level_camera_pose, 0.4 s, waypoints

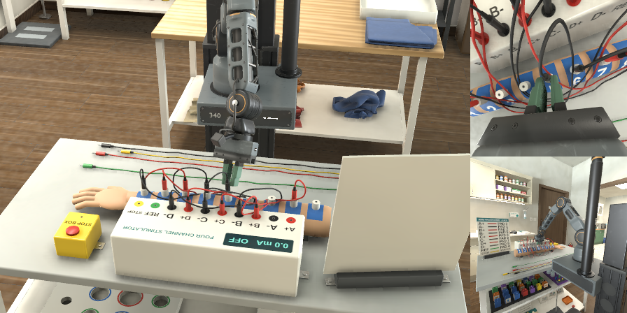R -10 905 1284, -18 84 -52, -94 0 33, 11. Base. Camera 1035, 0 54 84, 100 0 0
R498726571482584448406500533011 B500500500

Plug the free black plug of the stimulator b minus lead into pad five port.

R498729571482584448406500533000
